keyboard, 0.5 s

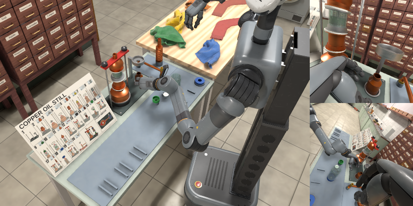R 200 837 1293, 0 100 0, -87 0 -49, 9, tips 17 34 123, 25 60 124, 6 59 125, -13 40 67. L -55 1093 1153, -8 65 75, 100 2 9, 52, tips 17 -12 123, 27 -81 125, 6 -81 125, -13 -40 67. Base. Camera 1956, 0 74 67, 100 0 0

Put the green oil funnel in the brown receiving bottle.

R> x1 L> d36 r23 s107 i7 q3 j1 x1
